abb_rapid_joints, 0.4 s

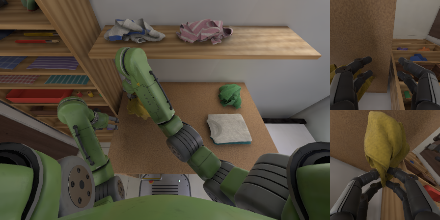R joints -42 9 71 54 119 143 36, 500 152 1069, 34 21 -92, -60 80 -4, 2, tips 18 -9 147, 18 9 147, -18 8 147, -18 -8 147. L joints 24 -44 72 102 74 -157 -42, 377 302 947, 25 0 -97, 0 100 0, 59, tips 18 38 147, 18 -38 147, -18 -38 147, -18 38 147. Torso joints 690. Base. Head 0 57. Camera 105 3 1523, 54 0 -84, 0 -100 0
T_ROB_R: MoveAbsJ [-41.8,8.8,71.0,54.2,119.3,143.0,35.8], vmax, fine, tool0;
T_ROB_R: g_MoveTo 2.0;
T_ROB_R: Set_thumb [18.1,-9.2,146.7];
T_ROB_R: Set_index [18.4,8.8,147.0];
T_ROB_R: Set_middle [-18.4,8.3,147.0];
T_ROB_R: Set_ring [-18.4,-8.2,147.0];
T_ROB_L: MoveAbsJ [23.9,-44.2,72.4,101.6,74.4,-157.0,-42.3], vmax, fine, tool0;
T_ROB_L: g_MoveTo 59.4;
T_ROB_L: Set_thumb [18.3,37.6,146.8];
T_ROB_L: Set_index [18.4,-37.8,146.6];
T_ROB_L: Set_middle [-18.4,-37.7,147.0];
T_ROB_L: Set_ring [-18.4,37.8,147.0];
Set_torso [689.7];
Set_base [0.0,0.0,0.0];
Set_head [0.0,57.3];

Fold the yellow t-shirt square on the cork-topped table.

T_ROB_R: MoveAbsJ [-41.9,7.7,74.7,53.4,116.9,145.8,33.6], vmax, fine, tool0;
T_ROB_R: g_MoveTo 0.0;
T_ROB_R: Set_thumb [18.6,16.6,131.2];
T_ROB_R: Set_index [18.4,-27.5,122.9];
T_ROB_R: Set_middle [-18.4,-28.7,121.9];
T_ROB_R: Set_ring [-18.4,27.3,123.1];
T_ROB_L: MoveAbsJ [23.8,-44.6,72.3,102.2,74.3,-157.0,-42.4], vmax, fine, tool0;
T_ROB_L: g_MoveTo 59.6;
T_ROB_L: Set_thumb [18.3,37.9,146.8];
T_ROB_L: Set_index [18.4,-38.1,146.6];
T_ROB_L: Set_middle [-18.4,-38.0,147.0];
T_ROB_L: Set_ring [-18.4,38.2,147.0];
